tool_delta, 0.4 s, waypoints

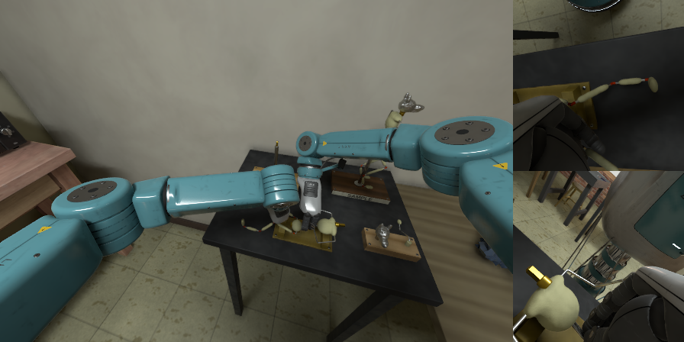R 149 467 326, 4 100 -4, -23 -3 -97, 0, tips 14 46 124, 21 54 126, 4 53 125. L 36 426 383, -18 43 88, -42 -84 33, 18, tips 15 -23 124, 15 -70 125, 6 -43 74. Base. Head -6 40. Camera 1379, 0 64 77, 100 0 0

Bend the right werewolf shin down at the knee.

R501500506500500500500t502504499i499494498m500498500 L500496502504504464482t501494499i500505499m500500499 B500500500 E501500
